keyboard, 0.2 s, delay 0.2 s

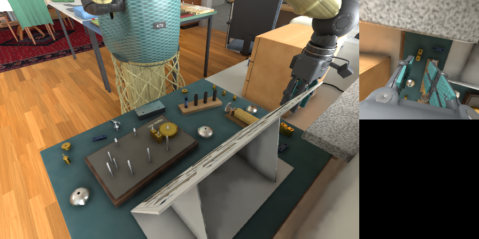R 348 342 478, -1 100 1, -84 0 -55, 36. Base. Camera 470, 0 65 76, 100 1 0

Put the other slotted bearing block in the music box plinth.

> d1 f19
